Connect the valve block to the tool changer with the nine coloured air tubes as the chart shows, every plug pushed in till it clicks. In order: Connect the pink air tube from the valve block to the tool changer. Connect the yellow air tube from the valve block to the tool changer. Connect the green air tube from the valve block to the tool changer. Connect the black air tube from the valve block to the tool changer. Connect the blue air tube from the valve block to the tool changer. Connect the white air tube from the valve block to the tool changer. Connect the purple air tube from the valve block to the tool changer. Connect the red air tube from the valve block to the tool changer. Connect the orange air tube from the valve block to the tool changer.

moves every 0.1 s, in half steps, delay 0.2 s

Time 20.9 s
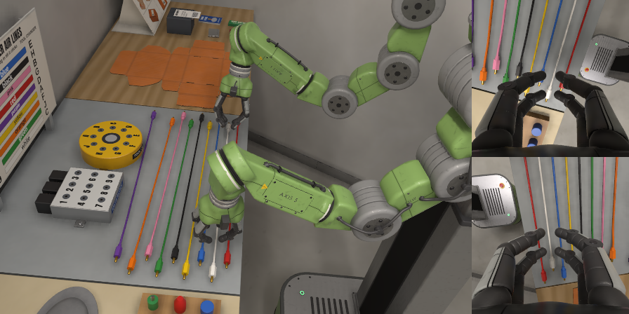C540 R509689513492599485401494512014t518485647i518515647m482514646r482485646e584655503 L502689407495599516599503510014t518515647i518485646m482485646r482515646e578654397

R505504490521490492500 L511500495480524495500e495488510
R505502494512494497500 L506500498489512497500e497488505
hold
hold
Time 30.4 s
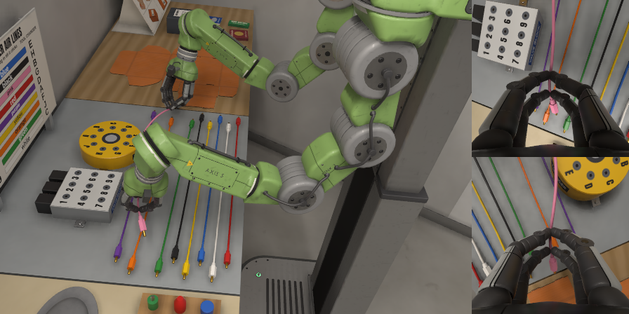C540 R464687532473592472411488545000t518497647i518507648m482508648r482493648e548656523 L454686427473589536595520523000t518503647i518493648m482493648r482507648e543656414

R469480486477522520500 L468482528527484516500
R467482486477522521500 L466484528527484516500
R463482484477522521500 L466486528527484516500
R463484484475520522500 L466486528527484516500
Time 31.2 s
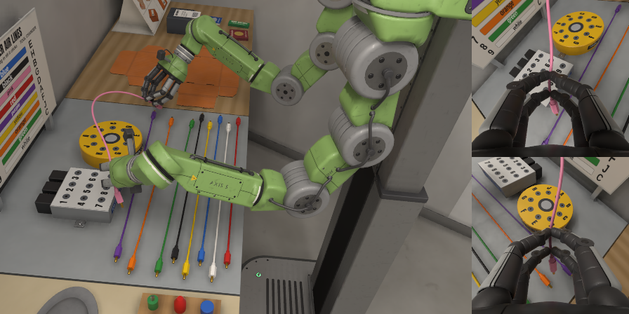C540 R447679525439567457433487574000t518497647i518507648m482508648r482493648e552659522 L438678440444561556581525554000t518503647i518493648m482493648r482507648e547659414

R459486481471514524500 L466490530527484518500
R457488479471512524500 L464492530527482518500
R454492477471510524500 L464494530529482516500
R454492475471508522500 L464496530529484516500
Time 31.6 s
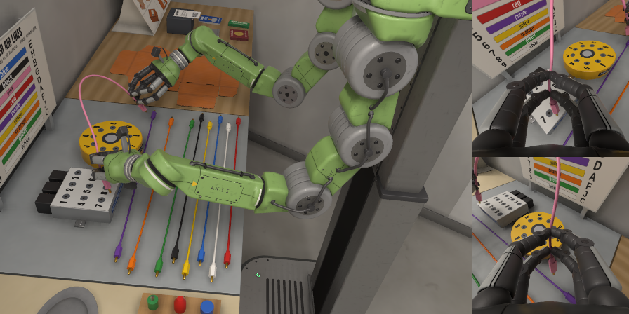C540 R437676521426546451443494582000t518497647i518507648m482508648r482493648e553660521 L429675447431542559571522568000t518503647i518493648m482493648r482507648e549660415

R454496473469508522500 L462500531527484518500
R450500471471506520500 L458504533525484516500
R448506467473506518500 L456508535521486513500
R446508465483504511500 L452508535512492507500
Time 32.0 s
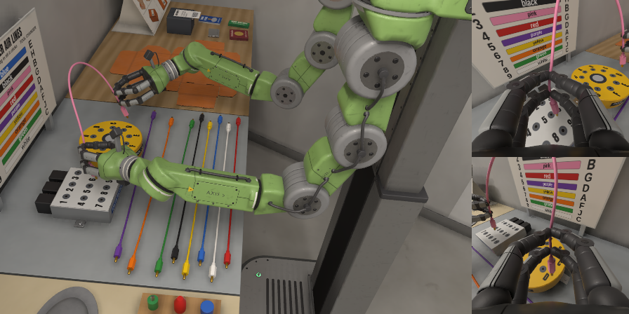C540 R426674515418523448448504585000t518497647i518507648m482506648r482494648e550661521 L420675453420521557560514579000t518503647i518493648m482493648r482507648e547661416

R452510467 L456508533
R466506476 L469504524
R485502485 L487504511
hold
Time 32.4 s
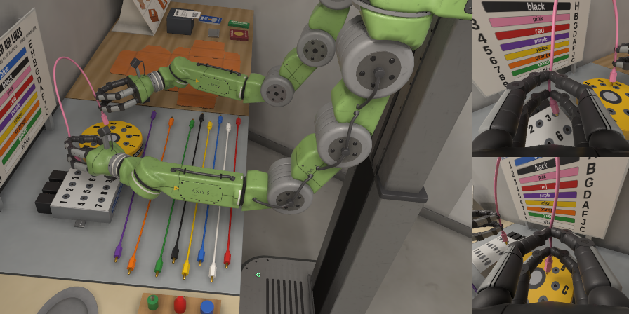C540 R415676509416515448449508585000t518497647i518507648m482506648r482495648e543659521 L410677460418516555557512582000t518503647i518493648m482493648r482507648e539660418

hold
hold
L502498502
hold
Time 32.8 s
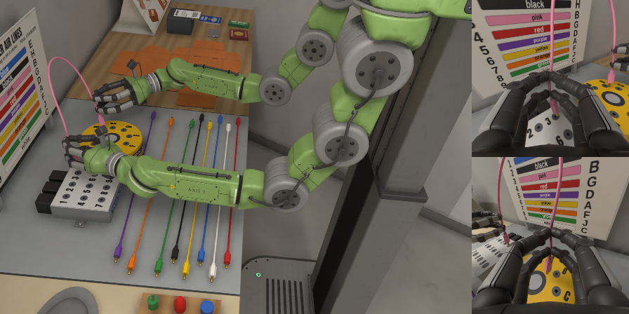C540 R415676509416515448449508586000t518497647i518507648m482506648r482495648e542659521 L410677460418516555557512582000t518503647i518493648m482493648r482507648e538660418

hold
hold
hold
hold
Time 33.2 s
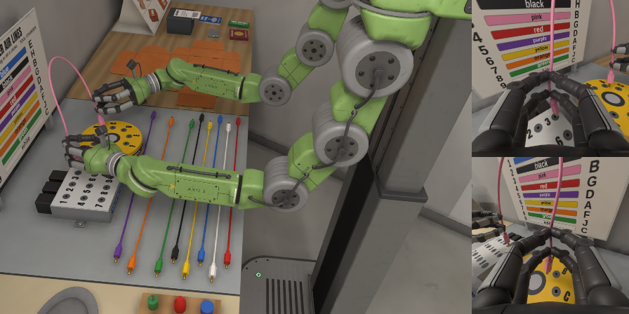C540 R415676509416515448449508586000t518497647i518507648m482506648r482495648e542659521 L410677460418516555557512582000t518503647i518493648m482493648r482507648e538660418

hold
hold
hold
R496500500508498505500 L498500498
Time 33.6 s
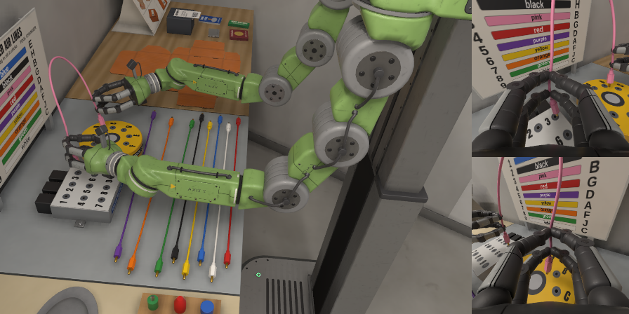C540 R415676509416515448449508586000t518497647i518507648m482506648r482495648e542659521 L410677460418516555557512582000t518503647i518493648m482493648r482507648e538660418

R492500503517498509500 L494502498500500502500
R492500503519498511500 L494502498
R494502500515498509500 L496500498
R496500500510498505500
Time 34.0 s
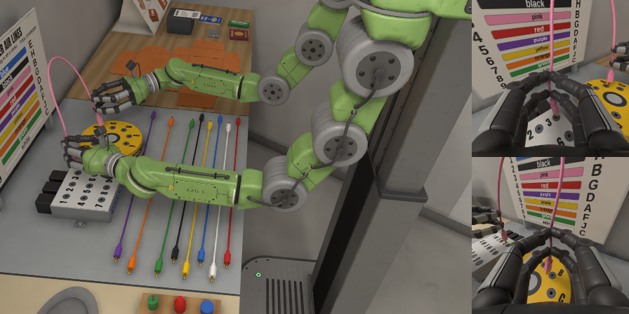C540 R413677509416516449448497585000t518497647i518507648m482506648r482495648e541659522 L409677460418515555557512581000t518503647i518493648m482493648r482507648e537660418

hold
L502498500
hold
hold
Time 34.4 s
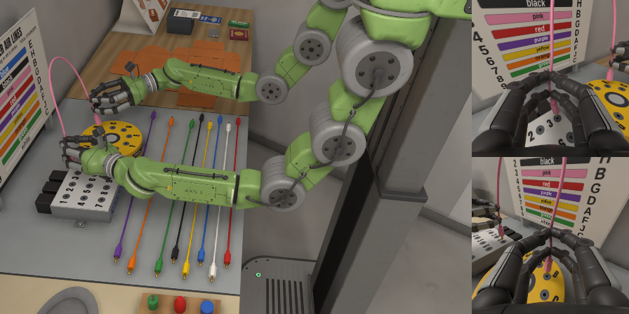C540 R413677509416516449447492584000t518497647i518507648m482506648r482495648e540658522 L408677460418515555557512582000t518503647i518493648m482493648r482507648e537660418

hold
R504502502 L504504498
R504508502 L506508498
R504510500 L504510500
